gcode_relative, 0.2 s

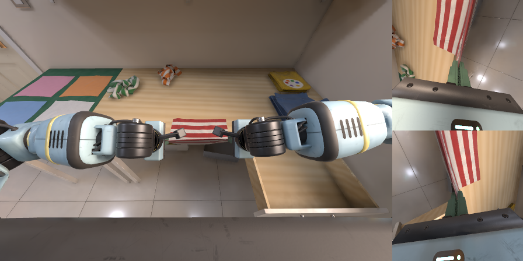R 469 -132 902, 56 8 -82, 83 1 56, 2. L 461 115 901, 55 -7 -83, -83 0 -56, 3. Base. Head 0 52. Camera 189 0 1305, 62 0 -78, 0 -100 0

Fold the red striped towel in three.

T1 G91 G1 X-5.9 Y-1.0 Z0.0 A0.0 B0.4 C0.0 S0.0
T2 G91 G1 X-5.9 Y0.5 Z0.1 A0.0 B0.4 C0.0 S0.0
